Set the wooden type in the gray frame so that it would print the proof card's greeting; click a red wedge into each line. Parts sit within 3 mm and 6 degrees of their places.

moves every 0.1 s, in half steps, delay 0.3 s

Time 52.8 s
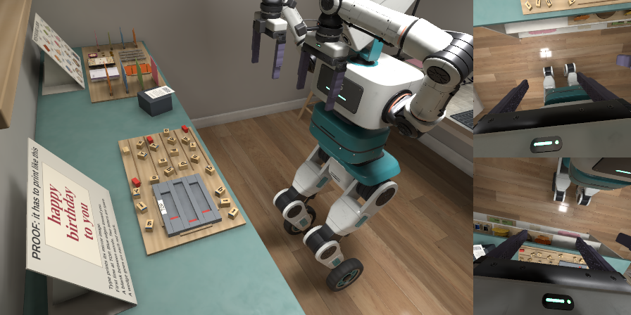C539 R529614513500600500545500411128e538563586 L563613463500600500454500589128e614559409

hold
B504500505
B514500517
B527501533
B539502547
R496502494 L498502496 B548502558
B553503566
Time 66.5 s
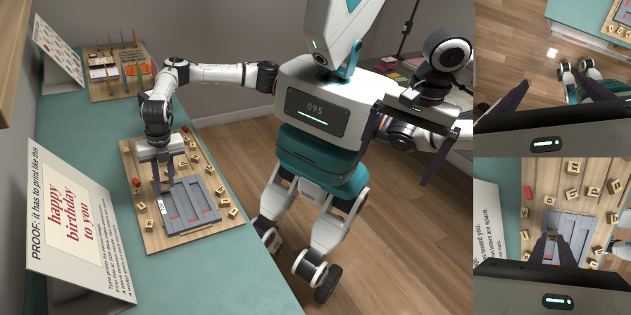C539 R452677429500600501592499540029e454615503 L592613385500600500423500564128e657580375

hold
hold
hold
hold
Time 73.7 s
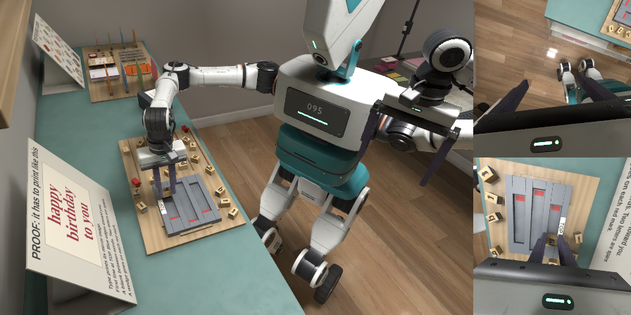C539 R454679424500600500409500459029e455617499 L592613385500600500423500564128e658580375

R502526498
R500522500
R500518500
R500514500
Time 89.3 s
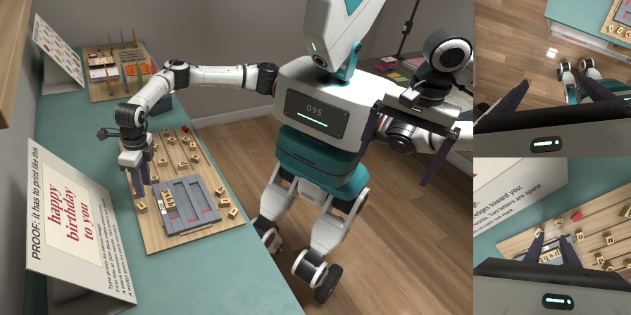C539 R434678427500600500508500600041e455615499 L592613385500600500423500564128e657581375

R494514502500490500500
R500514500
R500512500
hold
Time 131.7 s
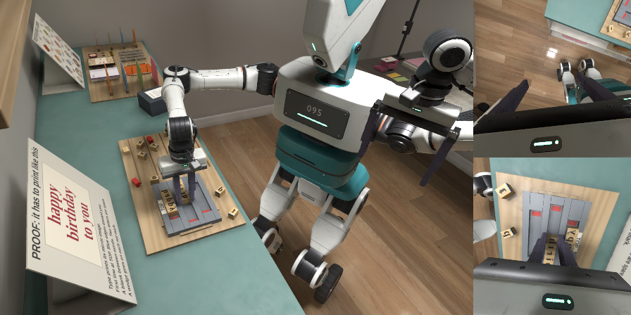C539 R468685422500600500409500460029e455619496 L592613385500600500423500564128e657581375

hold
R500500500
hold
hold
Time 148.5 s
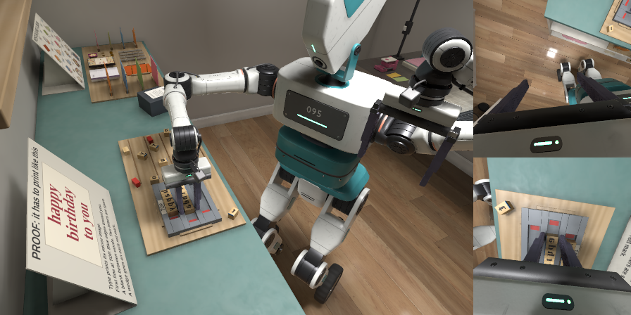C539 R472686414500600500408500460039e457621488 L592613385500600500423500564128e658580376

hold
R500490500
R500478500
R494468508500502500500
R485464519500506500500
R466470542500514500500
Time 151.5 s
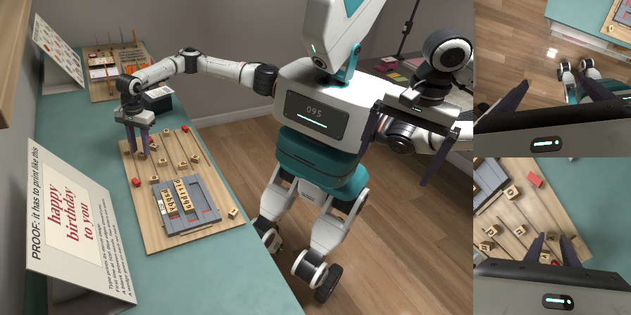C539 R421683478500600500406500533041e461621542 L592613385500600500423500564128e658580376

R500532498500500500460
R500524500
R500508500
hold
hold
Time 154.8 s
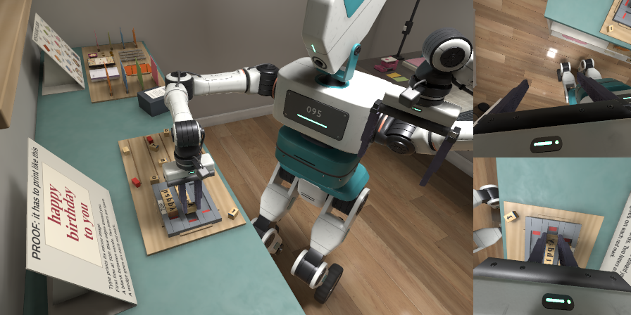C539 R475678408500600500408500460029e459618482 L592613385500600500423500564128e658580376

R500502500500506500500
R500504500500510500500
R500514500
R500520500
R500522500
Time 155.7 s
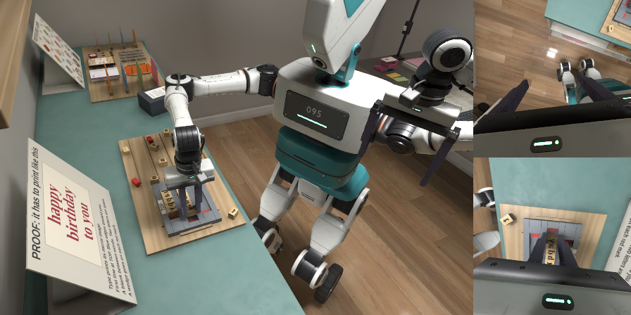C539 R475682408500600500407500464029e459620482 L592613385500600500423500564128e658581376

R498508506500502498510
R498504504502502498509
hold
R500500500500500500500
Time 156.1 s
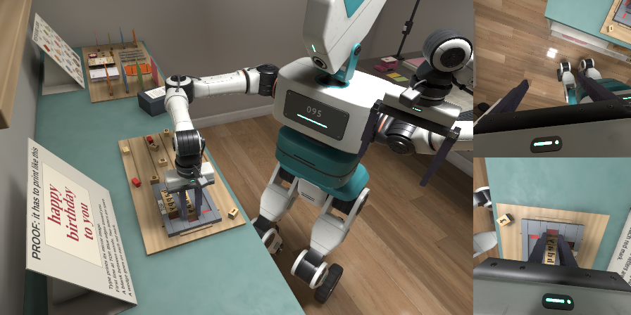C539 R474685408500600500407499463029e459621482 L592613385500600500423500564128e658580376

R502500500
hold
R500500500
hold
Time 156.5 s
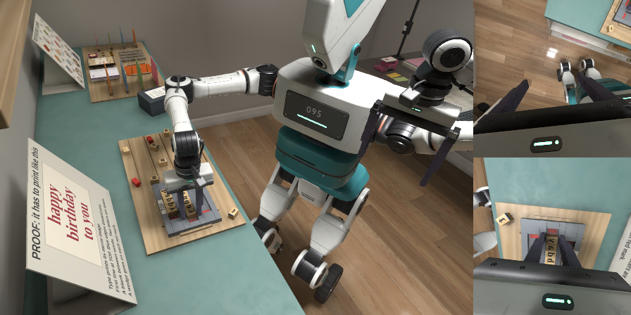C539 R474686409500600500407500464038e459621482 L592613385500600500423500564128e658581376

hold
R500500500500500500462
hold
R500500498
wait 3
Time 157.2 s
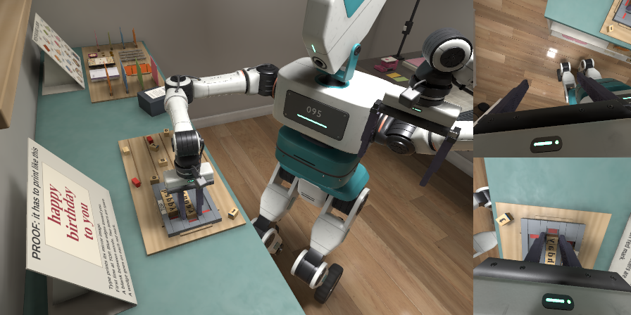C539 R474686409500600500407500464038e459621482 L592613385500600500423500564128e658580376

hold
R500500502
R500500504500500500510
R500500502500500500509
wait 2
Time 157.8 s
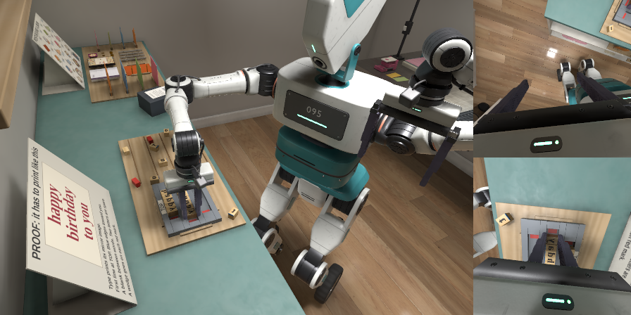C539 R474686409500600500407500464029e459621482 L592613385500600500423500564128e658580376

hold
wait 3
R500490500
R500482500500502500500
R502472500500508500500
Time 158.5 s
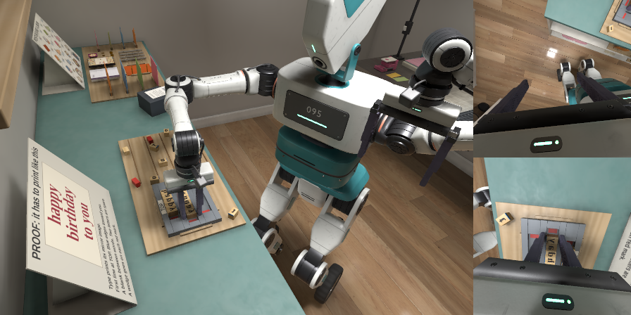C539 R474686409500600500407500464038e459621483 L592613385500600500423500564128e658580376

R508470502500518500500e502476496
R518474503500540500500e502478496
R528484505500562500503
R534492506500576500500
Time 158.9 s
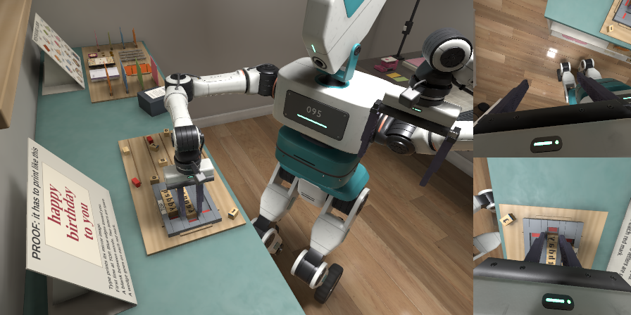C539 R475681409500600500405500468038e459620482 L592613385500600500423500564128e658580376

R536498506500584500500
R538500506500586500500
R538500506500586500500
R538500506500588498500
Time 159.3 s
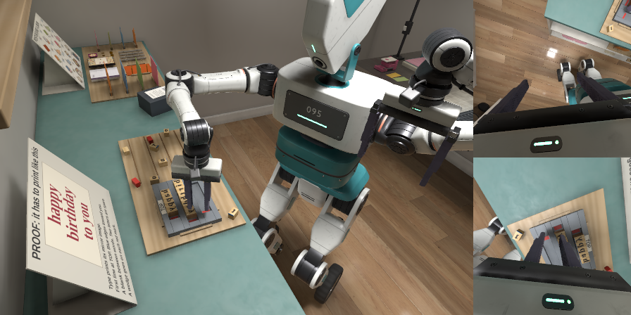C539 R481678410500600500401500516041e459617482 L592613385500600500423500564128e658580376

R536500508500588498500
R536500508502586500500
R538500506502586500500
R538500506500588500500
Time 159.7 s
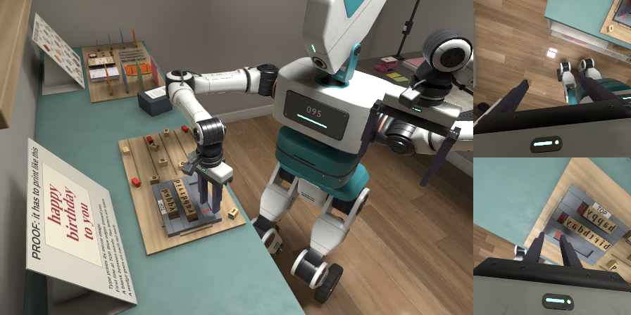C539 R489678411500600499432500573041e460616481 L592613385500600500423500564128e658581376

R536500506500588500500
R536502506500586500500e504488492
R536504506500580500500
R530510506500564498500
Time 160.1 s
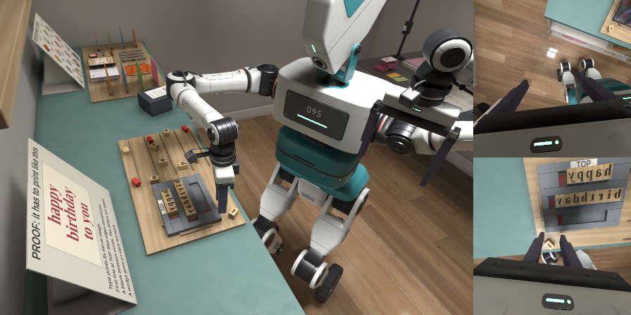C539 R497678413500600500491500600041e461616479 L592613385500600500423500564128e658581376

R520514503500546498500
R510516503500526500500
R504514502500510500500
R500512500
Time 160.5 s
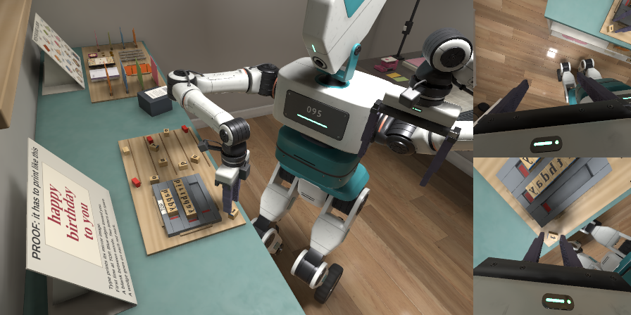C539 R504680414500600500544500590041e462614476 L592613385500600500423500564128e658580376

R498512500
hold
R500502500
hold
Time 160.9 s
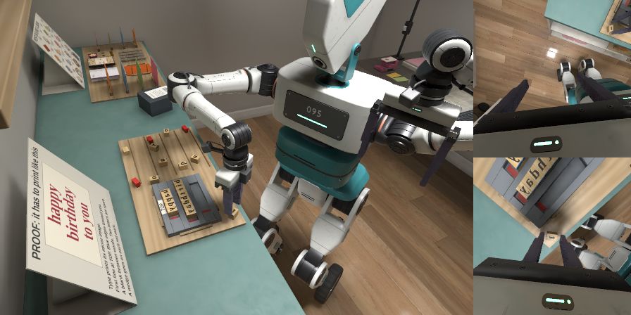C539 R505682414500600500551500586041e462615476 L592613385500600500423500564128e658580376

hold
R500516500
R500530500500500500460
R500524500
hold
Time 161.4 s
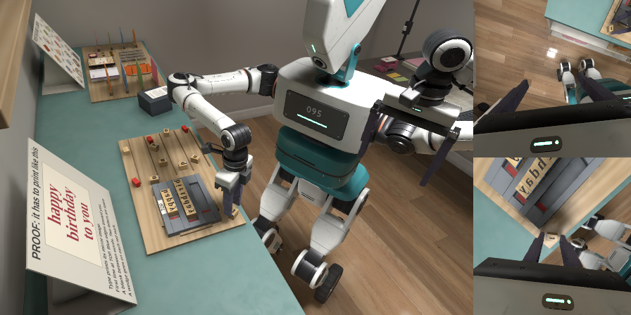C539 R505684414500600500551500586041e462616476 L592613385500600500423500564128e658580376

hold
R500500500
hold
R500498500
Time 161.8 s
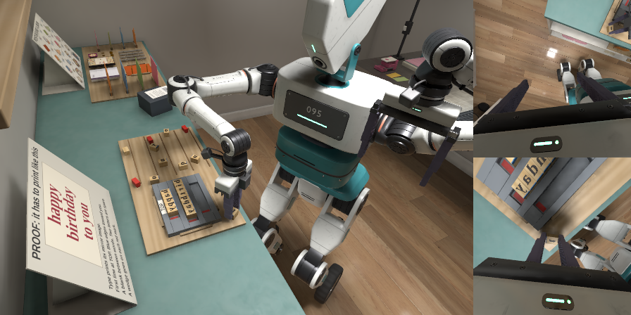C539 R505688414500600500551500586029e462618476 L592613385500600500423500564128e658580376

R500486500
R500470500
R496454502500492500500
R492446508502480500500
R481456515502458500500
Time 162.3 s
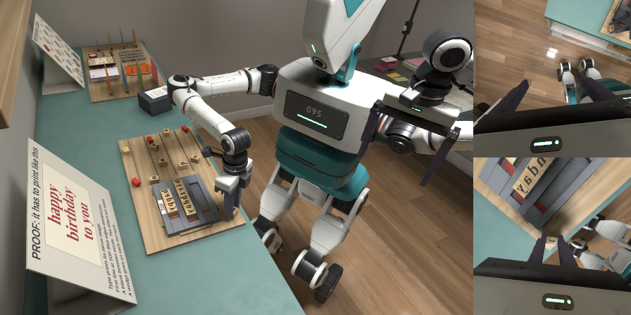C539 R505686414500600500551500586029e462618476 L592613385500600500423500564128e658580376

R473474525500438500500
R466488528500422500500
R462496532500414500500
R460500532500412500500
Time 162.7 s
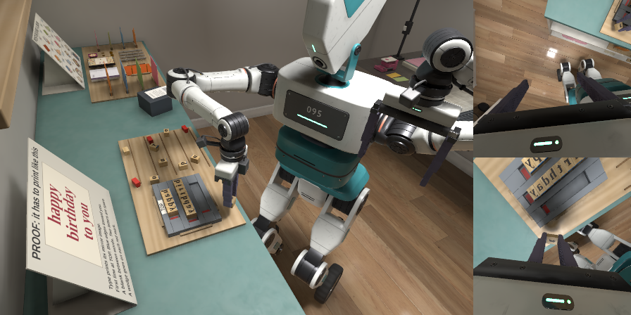C539 R503676415500600500535500594029e461613478 L592613385500600500423500564128e658580376

R460502532500412500500
R462502532502412500500
R462500532502412502500e490504540
R462500530500412502500e490500546
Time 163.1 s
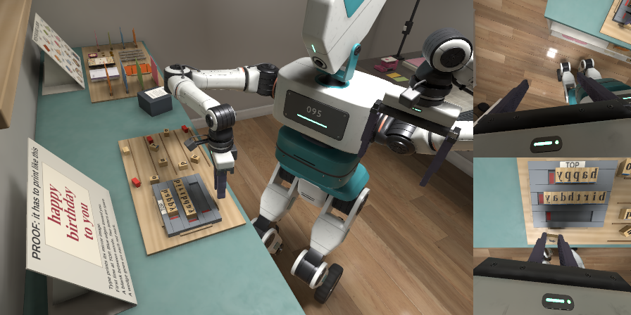C539 R494675423500600499466501594029e458615488 L592613385500600500423500564128e658580376

R462500530500412500500e492504544
R462500532500412500500e494504544
R460500532500412500500
R462500532502412500500
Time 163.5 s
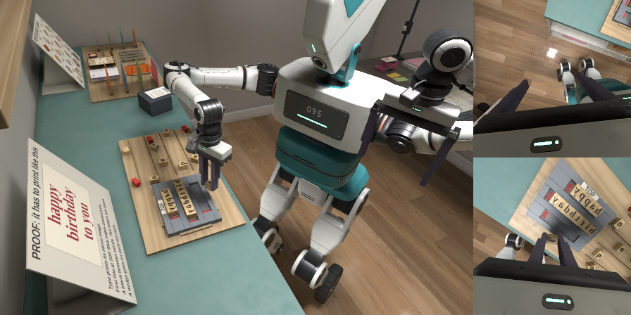C539 R486675430500600500415500553029e455616497 L592613385500600500423500564128e658580376

R464502530502416500500
R471506523500434500500
R481510517500454500500
R489510509500474500500
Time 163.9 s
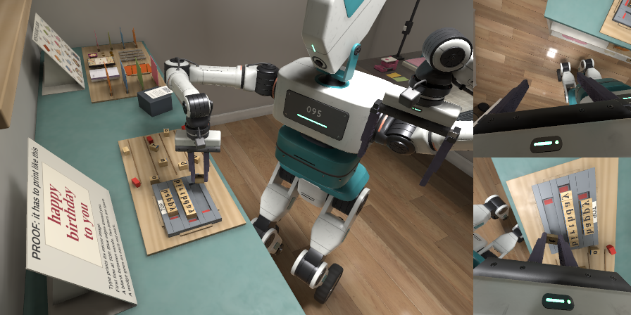C539 R477675437500600500401500489029e454617507 L592613385500600500423500564128e658580376

R496508504500490500500
R500510500
R500512500
hold
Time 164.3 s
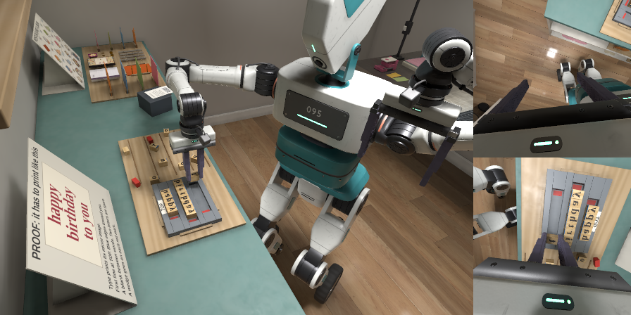C539 R474677441500600500408500460029e454619512 L592613385500600500423500564128e658580376

R500502500
hold
hold
R500512500500498500500
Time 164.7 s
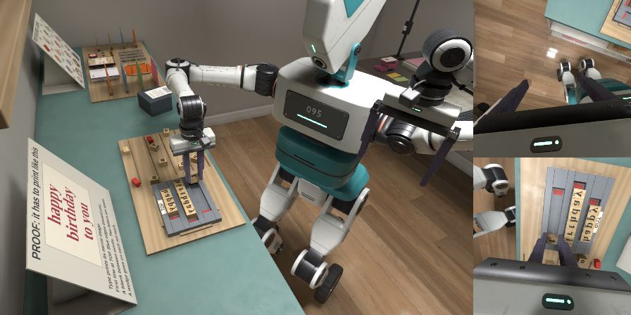C539 R473679441500600500408500460029e454620513 L592613385500600500423500564128e658580376

R500524500
R500526500
R500520500
R500516500
R500514502
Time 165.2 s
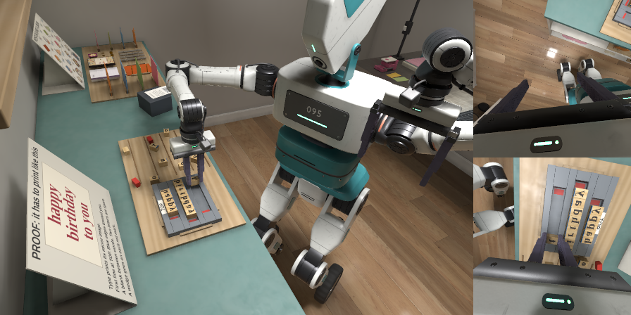C539 R474681441500600500409500459029e454621513 L592613385500600500423500564128e658580376

R498510504
R498504504500500500510
R498500502500500500509
R500500502
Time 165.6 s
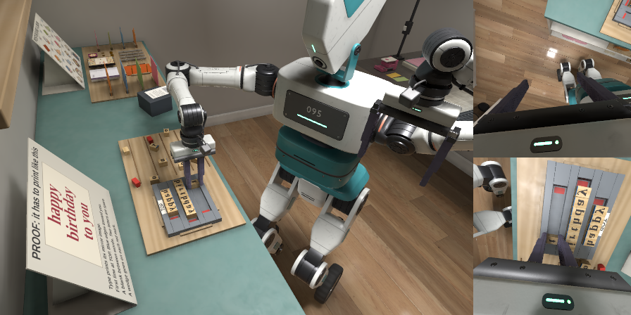C539 R473685441500600500409500459029e454623513 L592613385500600500423500564128e658580376

hold
hold
hold
hold
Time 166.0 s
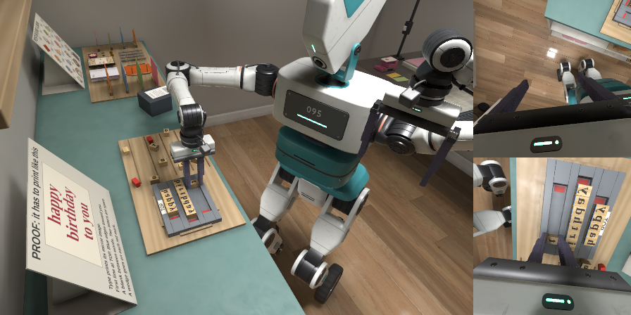C539 R473686441500600500409500459039e454623514 L592613385500600500423500564128e658580376

hold
R500492500
R498482500
R488472501
R472468503500502500503
R440474507500506500500
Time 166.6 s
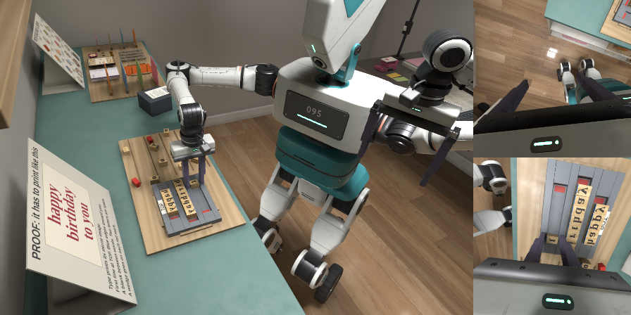C539 R473685441500600500409500459038e454623514 L592613385500600500423500564128e658580376

R411484511500510500504
R391494516500512500500e503492524
R387502516500510500500
R407510513500508502500
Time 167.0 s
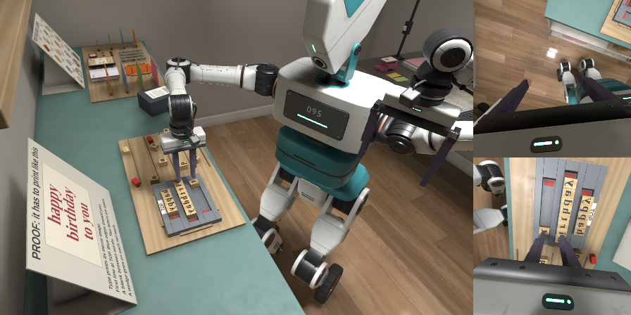C539 R466679442500600500408500461038e454621516 L592613385500600500423500564128e658580376

R433516511500506502500
R464516504500504502500
R486514499
R498512500
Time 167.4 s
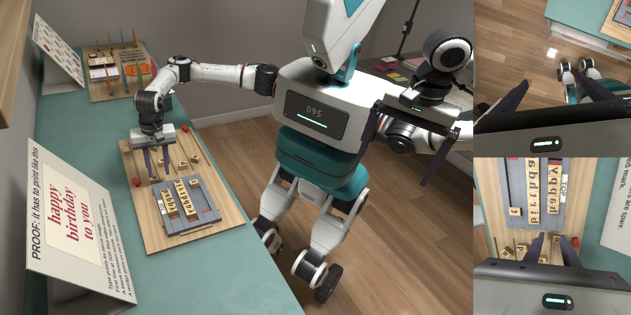C539 R442680446501600500405501469042e454620520 L592613385500600500423500564128e658580376

R500512500
R500508500
hold
hold
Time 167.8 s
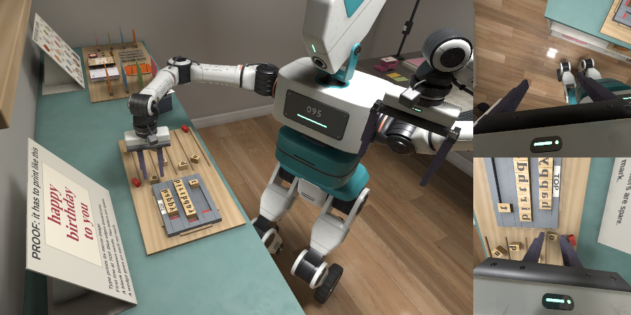C539 R439683446500600500405500470042e454621520 L592613385500600500423500564128e658580376

R502516500
R500532500500500500460
R500524500500498500460
R500508500500498500460
